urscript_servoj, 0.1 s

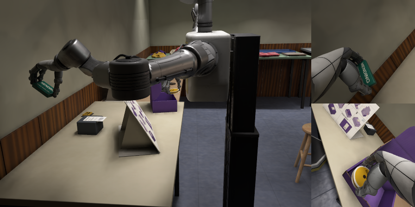R joints 16 125 -94 114 28 31 32, 237 -627 916, -9 -6 -99, 81 58 -11, 69, tips 11 6 134, 25 90 135, 6 93 135, -11 91 131. L joints 52 80 -50 126 41 -44 57, 663 258 1144, 39 -16 -91, -84 34 -42, 85, tips 10 0 134, 25 -101 136, 7 -102 135, -11 -102 131. Torso joints 747. Base. Camera 92 1309 1385, 13 -95 -28, -99 -13 -3
servoj([0.2763, 2.1819, -1.6419, 1.9963, 0.4932, 0.5362, 0.5563]) # right
rq_move(86) # right
set_thumb([0.011, 0.006, 0.134]) # right
set_index([0.025, 0.090, 0.135]) # right
set_middle([0.006, 0.093, 0.135]) # right
set_ring([-0.011, 0.091, 0.131]) # right
servoj([0.9084, 1.3942, -0.8727, 2.2054, 0.7143, -0.7616, 0.9989]) # left
rq_move(46) # left
set_thumb([0.010, 0.000, 0.134]) # left
set_index([0.025, -0.101, 0.136]) # left
set_middle([0.007, -0.102, 0.135]) # left
set_ring([-0.011, -0.102, 0.131]) # left
set_torso([0.747])
set_base([0.000, 0.000, 0.0000])

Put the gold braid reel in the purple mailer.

servoj([0.3329, 2.1265, -1.6322, 1.9632, 0.6104, 0.4944, 0.5686]) # right
rq_move(123) # right
set_thumb([0.010, 0.025, 0.133]) # right
set_index([0.024, 0.079, 0.134]) # right
set_middle([0.006, 0.088, 0.135]) # right
set_ring([-0.011, 0.087, 0.131]) # right
servoj([0.9084, 1.3950, -0.8724, 2.2062, 0.7142, -0.7620, 0.9992]) # left
rq_move(82) # left
set_thumb([0.008, -0.018, 0.134]) # left
set_index([0.025, -0.094, 0.137]) # left
set_middle([0.006, -0.096, 0.135]) # left
set_ring([-0.011, -0.099, 0.131]) # left
set_base([0.000, 0.000, 0.0001])
